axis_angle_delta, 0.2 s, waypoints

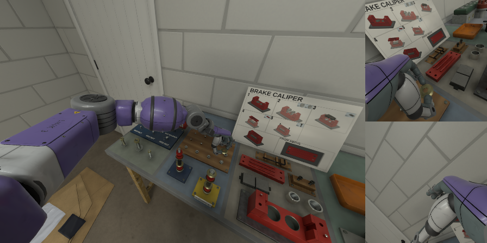R 459 -226 468, 37 92 -9, 91 -35 21, 96, tips 15 -12 123, 21 106 124, 4 106 125, -13 107 122. L 505 -32 96, -23 -30 -93, -74 67 -3, 15, tips 18 -25 107, 17 -66 108, 6 -44 65, -10 -41 58. Base. Camera 142 28 523, 73 26 -63, 33 -94 0

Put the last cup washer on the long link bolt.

right position: 0.0 0.0 0.0
left position: -0.5 1.2 5.3; rotation: 0.00 0.00 1.00 2.5; gripper: 0.0; thumb: -0.1 -0.5 -0.2; index: 0.1 0.6 -0.3; middle: 0.0 0.0 -0.2; ring: 0.0 -0.1 -0.1
base: 0.0 0.0 0.0
